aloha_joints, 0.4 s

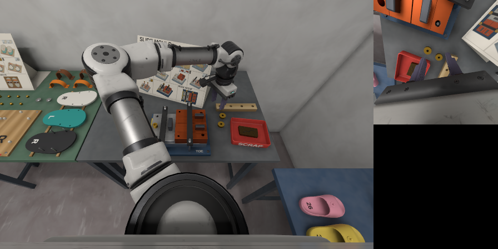R joints -36 106 97 106 -104 -80 -8, 710 -138 124, 0 1 -100, 86 51 1, 48. Torso joints 649. Base. Head 0 54. Camera 243 0 610, 58 0 -81, 0 -100 0
[-0.627, 1.854, 1.689, 1.845, -1.809, -1.390, -0.146, 0.43, 0.649, 0.000, 0.000, 0.000, 0.001, 0.949]

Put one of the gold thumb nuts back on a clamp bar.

[-0.466, 1.858, 1.795, 1.697, -1.831, -1.318, -0.899, 0.43, 0.647, 0.000, 0.000, 0.000, -0.001, 0.948]
